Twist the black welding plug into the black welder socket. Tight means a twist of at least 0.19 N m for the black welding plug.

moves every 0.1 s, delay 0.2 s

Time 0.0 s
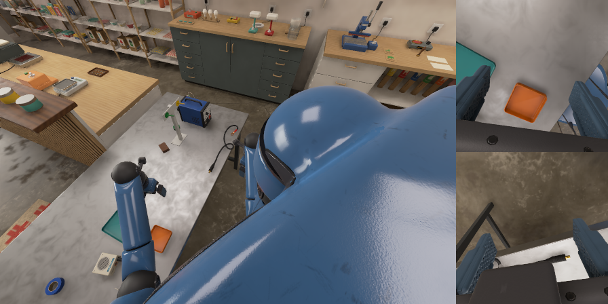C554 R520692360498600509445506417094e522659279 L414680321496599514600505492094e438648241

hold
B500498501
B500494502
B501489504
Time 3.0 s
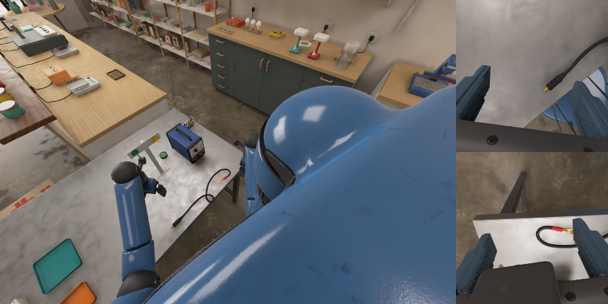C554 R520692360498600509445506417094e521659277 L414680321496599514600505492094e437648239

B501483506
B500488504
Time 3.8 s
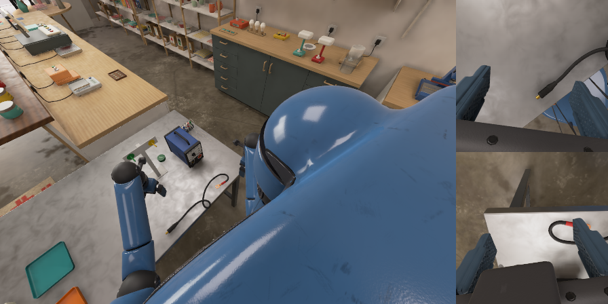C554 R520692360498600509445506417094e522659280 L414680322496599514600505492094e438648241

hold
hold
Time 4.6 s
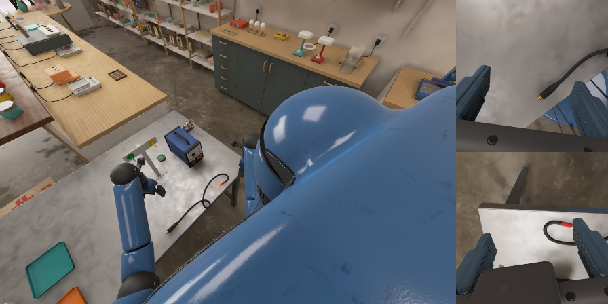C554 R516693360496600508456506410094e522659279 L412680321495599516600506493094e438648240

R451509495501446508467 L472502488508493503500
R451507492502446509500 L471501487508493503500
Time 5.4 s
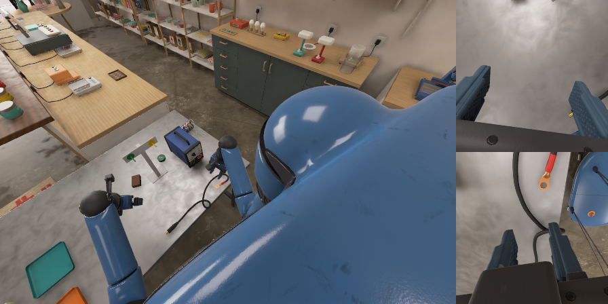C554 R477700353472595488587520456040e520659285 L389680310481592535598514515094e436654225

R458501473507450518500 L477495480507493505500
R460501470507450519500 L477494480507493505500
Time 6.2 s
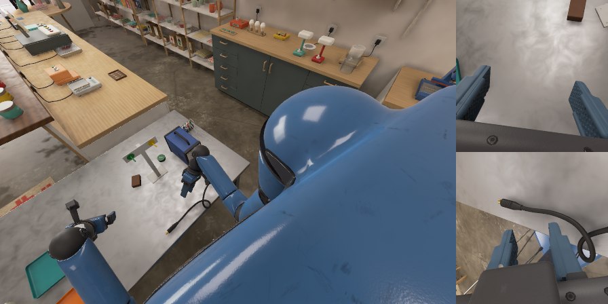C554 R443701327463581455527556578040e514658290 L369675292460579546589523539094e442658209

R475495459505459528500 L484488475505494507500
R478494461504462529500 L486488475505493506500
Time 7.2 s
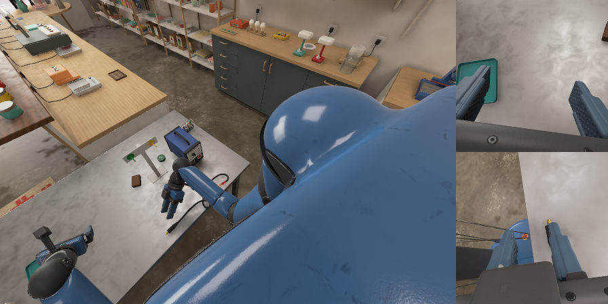C554 R428698303468566432429531564040e508657291 L360667276443567548579529554094e449659200

R500511500e500512500 L500511499e500512500
R500518500e500519500 L500518500e500519500
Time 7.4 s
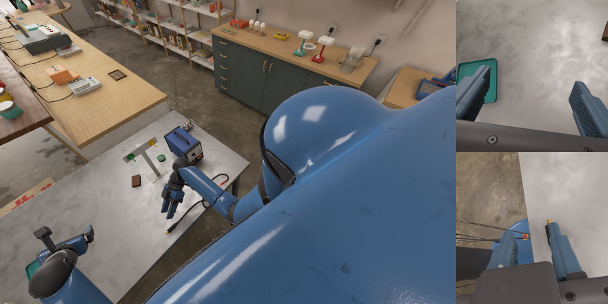C554 R428698303468566432429531564040e508657291 L360668276443567548579529554094e449659200

R500523500e500521500 L500524501e501521499
R500525500e500521500 L500526500e501521499
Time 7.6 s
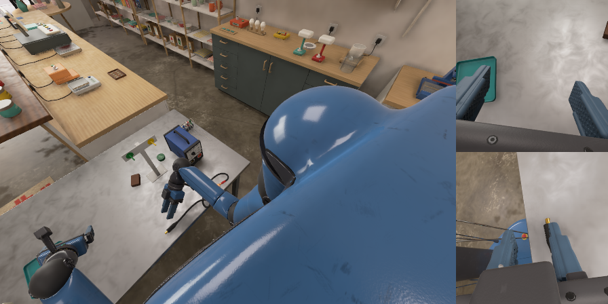C554 R427698303468566432429531564040e508656292 L360668276443567548579529554094e449658200

R500523500e500521500 L500523500e501521499
R500521500e500521500 L500521500e500521500
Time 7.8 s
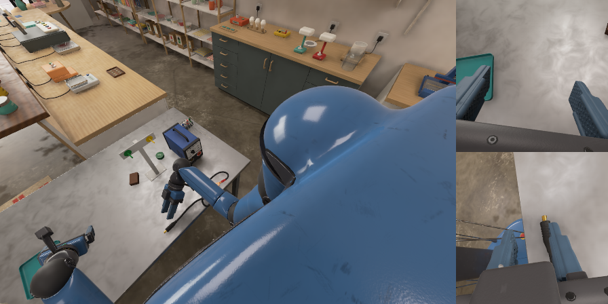C554 R428699303468566432429531564040e508656291 L360669276443567548579529554094e450658200

R500520500e500521500 L500520500e500521500
R500520500e500521500 L500519500e500521500
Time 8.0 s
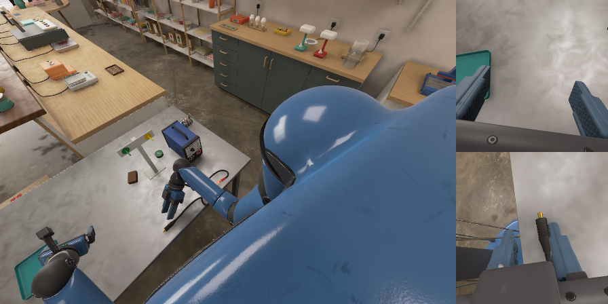C554 R428700303468566432429531564040e508656291 L360669276443567548579529554094e450658200

R500520500e500521500 L500519500e500521500
R500517500e500521500 L500517500e499521501
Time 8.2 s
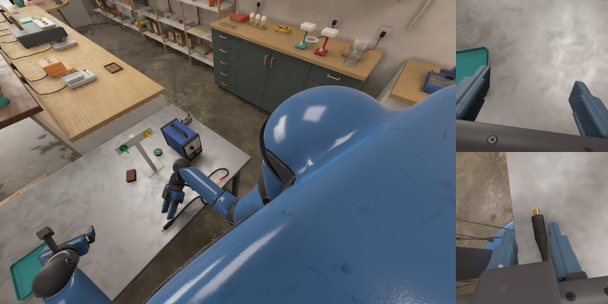C554 R427700303468566432429531564040e508656292 L360669276443567548579529554094e450658200

R500510500e500517500 L500510500e498517502
hold
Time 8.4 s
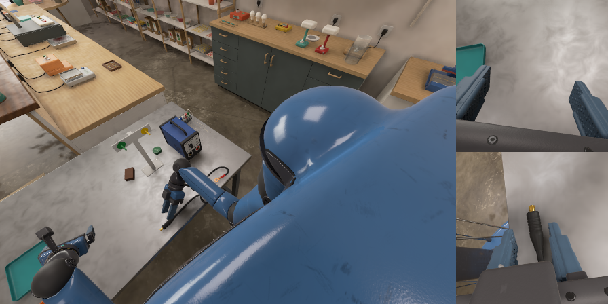C554 R427700303468566432429531564040e508656291 L360669276443567548579529554094e450658200

hold
hold
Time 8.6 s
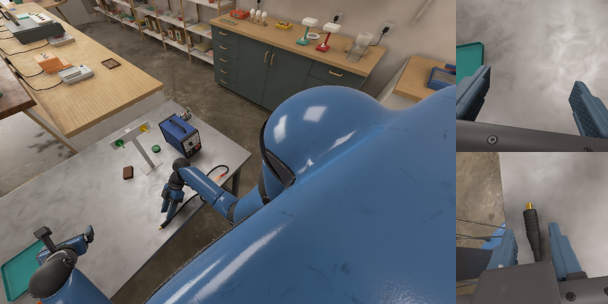C554 R428698303468566432429531564040e508657291 L360667276443567548579529554094e449659200

hold
hold
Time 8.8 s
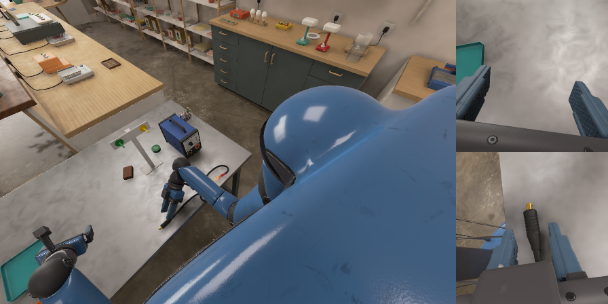C554 R427698303468566432429531564040e508657291 L360667276443567548579529554094e449659200

R497505494500500500488
R495509488
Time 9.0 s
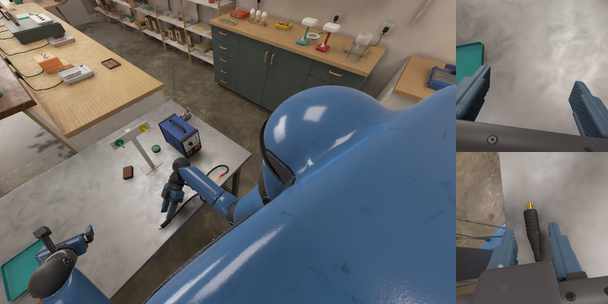C554 R427698303468566432429531564040e508657292 L360667276443567548579529554094e449659200

R494511487500499500500
R495511488
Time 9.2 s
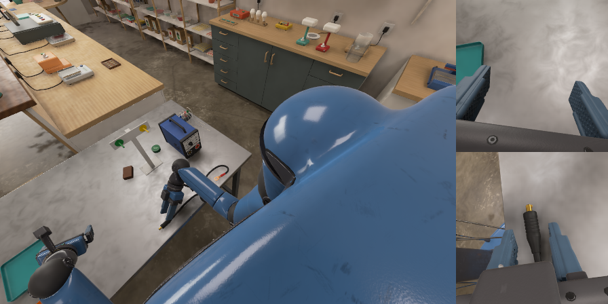C554 R427699301468566432429531564040e508657291 L360667276443567548579529554094e449659200

R496509490
R497507492
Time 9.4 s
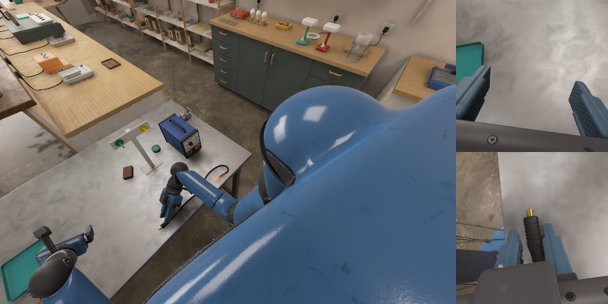C554 R425702298469566432429531563028e508657291 L360667276443567548579529554094e449659200

R498505495
R499503497
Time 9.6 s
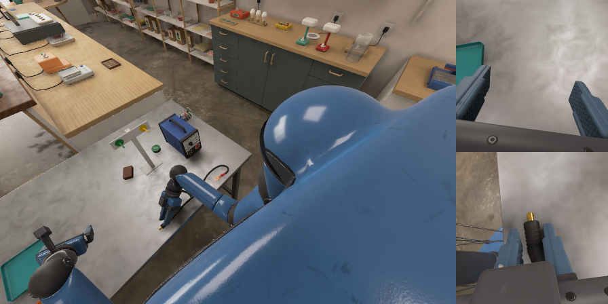C554 R424704296469566432429531563028e508657290 L360667276443567548579529554094e449659200

hold
hold
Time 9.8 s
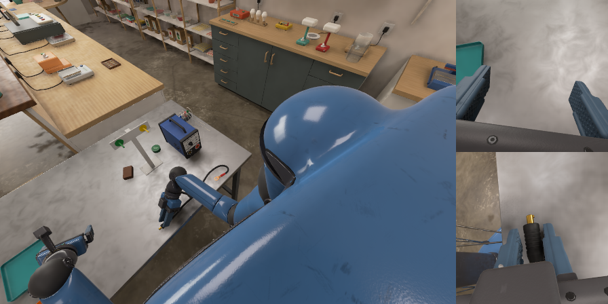C554 R424705295469566432429531563028e508657290 L360667276443567548579529554094e449659200

R500500500500500500472
hold
hold
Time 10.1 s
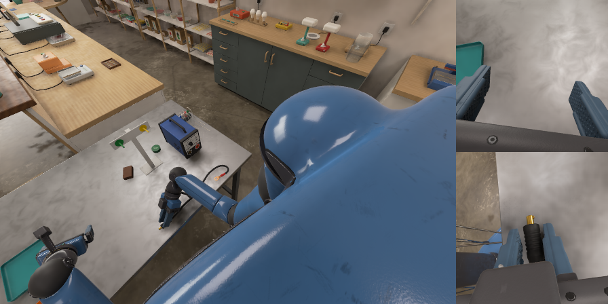C554 R424705295469566432429531563028e508657290 L360667276443567548579529554094e449659200

hold
hold
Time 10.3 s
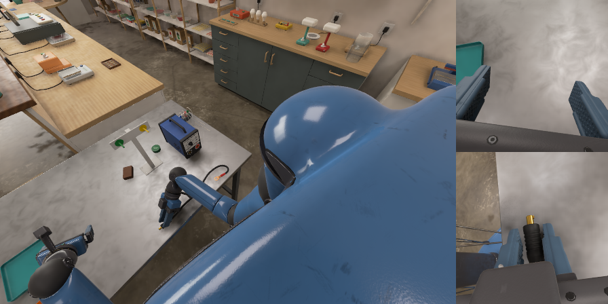C554 R424705295469566432429531563021e508657290 L360667276443567548579529554094e449659200

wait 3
R499496505501502502500
R498491512503505504500
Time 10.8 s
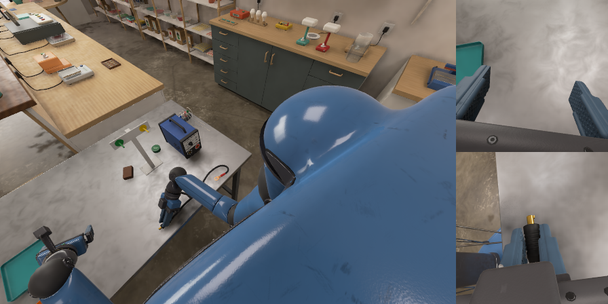C554 R424705295469566432429531563019e508657290 L360667276443567548579529554094e449659200

R498485524507509507500
R498479535512514510500
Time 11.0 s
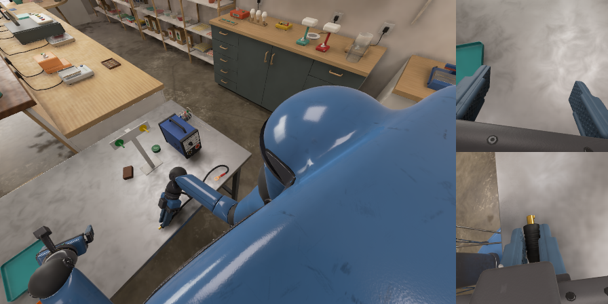C554 R424704296467566433429530564019e508657289 L360667276443567548579529554094e449659200

R499479540515517512500
R501481541517518513500
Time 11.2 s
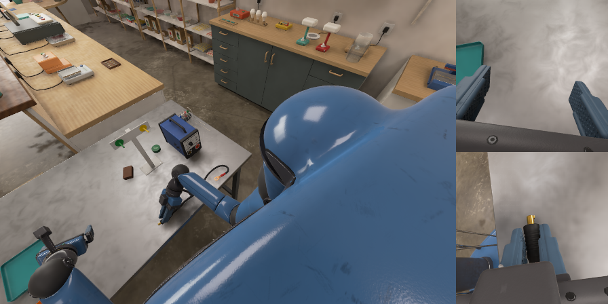C554 R423701301460568438432523570019e511658288 L360667276443567548579529554094e449659200

R503484541518519512500
R504486540519519510500
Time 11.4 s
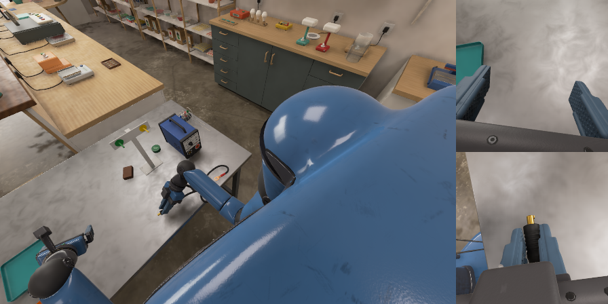C554 R423697309446569452440509580019e515659286 L360667276443567548579529554094e449659200

R506489538520519509500
R508491536521519507500
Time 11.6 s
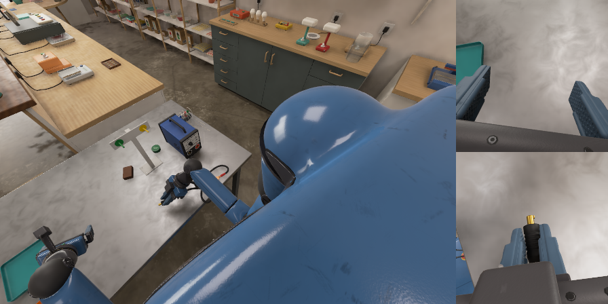C554 R423693319434569470452493587019e520659282 L360667276443567548579529554094e449659200

R510494535521519506500
R511496534521519505500
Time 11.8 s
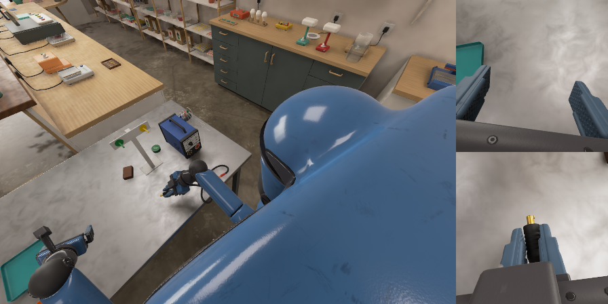C554 R425690327427568490466477591019e524659277 L360667276443567548579529554094e449659200

R513498533522520503500
R514499531522519501500
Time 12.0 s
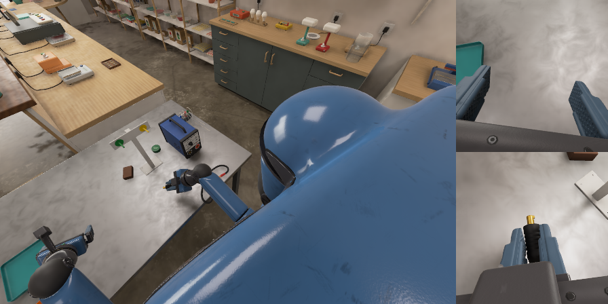C554 R427689335424564511480461590019e529659273 L360667276443567548579529554094e449659200

R513500527520517500500
R512501524517516499500
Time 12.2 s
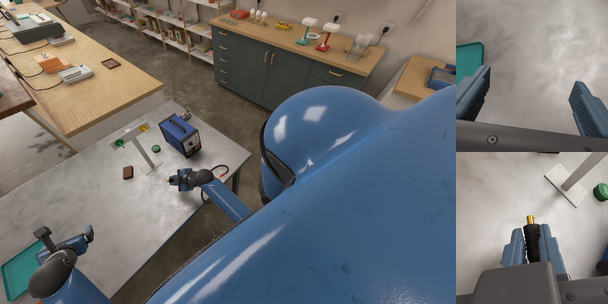C554 R429688342426559532494447585019e532658270 L360667276443567548579529554094e449659200

R512502520515514498500
R511503518514512497500
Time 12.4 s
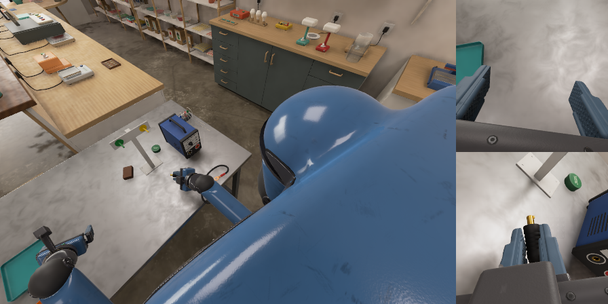C554 R432688348431553549504435576019e535658269 L360667276443567548579529554094e449659200

R510503516513511497500
R510502516512511497500
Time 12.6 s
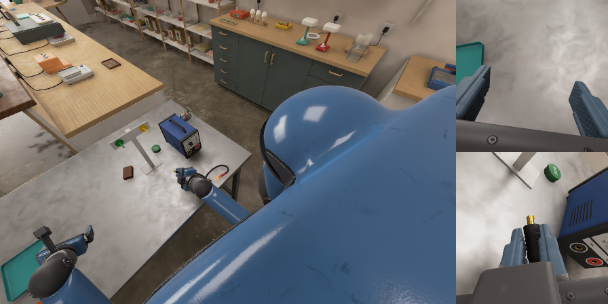C554 R435689353438547562511427567019e536657269 L360667276443567548579529554094e449659200

R511503517513511496500
R513503519514513495500
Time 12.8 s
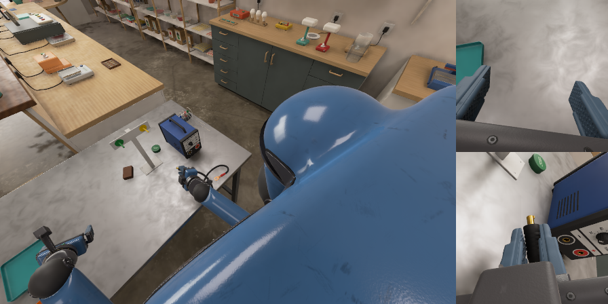C554 R437689357444542572515420558019e536658270 L360667276443567548579529554094e449659200

R515504521515515493500
R518505524517516491500
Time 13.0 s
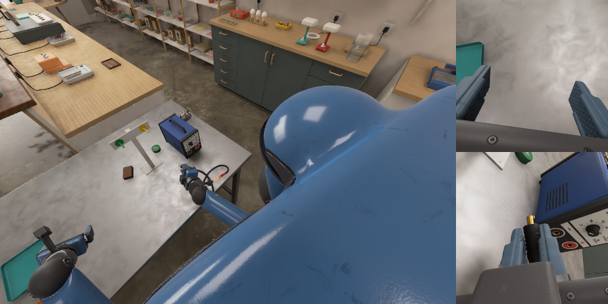C554 R440690360452536580517415549019e535658271 L360667276443567548579529554094e449659200

R519505526518518490500
R519504525517518489500
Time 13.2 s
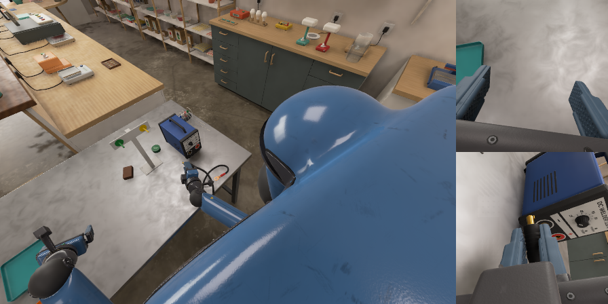C554 R443691365463529588517409538019e532658274 L360667276443567548579529554094e449659200

R514503519513514491500
R509502511508508494500
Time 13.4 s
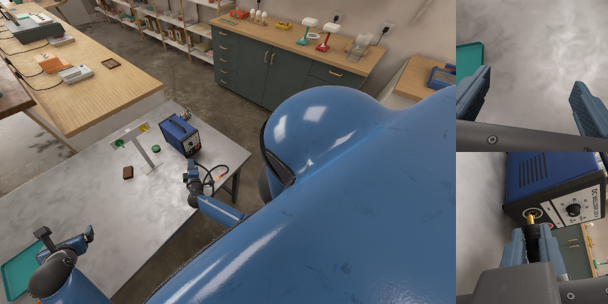C554 R447693371476519595514404523019e527659277 L360667276443567548579529554094e449659200

R505500505503504497500
hold
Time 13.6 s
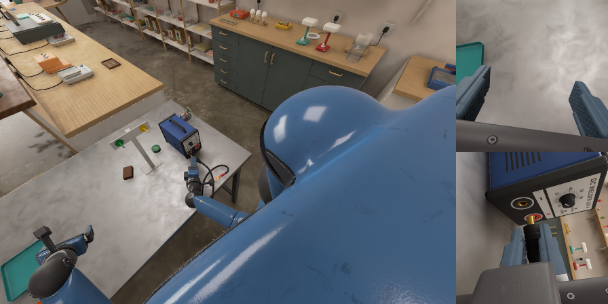C554 R450694375488510599509401511019e522659280 L360667276443567548579529554094e449659200

hold
hold
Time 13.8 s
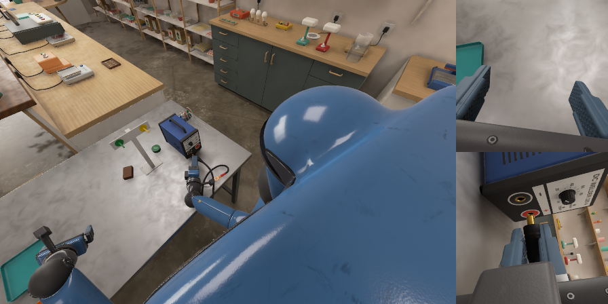C554 R452694376492507599507401508019e520659280 L360667276443567548579529554094e449659200

R496506505501502499500
R493510509502505498500
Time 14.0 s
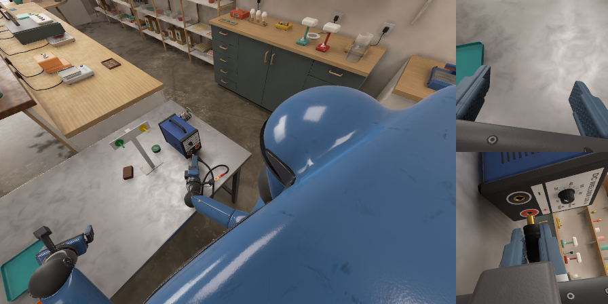C554 R451694376492508599507401508019e520659281 L360667276443567548579529554094e449659200

R491507509502504499500
R492502507
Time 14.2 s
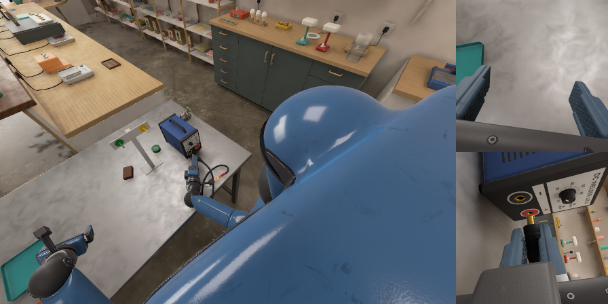C554 R451695377493507600507401507019e518659282 L360667276443567548579529554094e449659200

R494500505
R496499503
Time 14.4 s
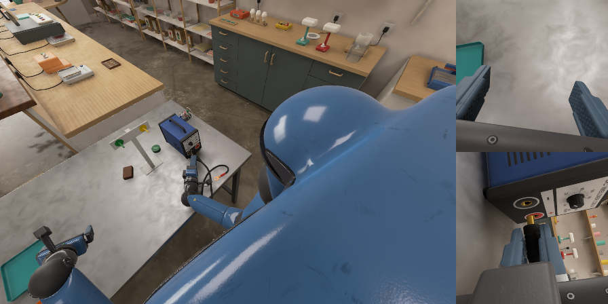C554 R449696379497505600506400505019e513658285 L360667276443567548579529554094e449659200

R499499502
hold
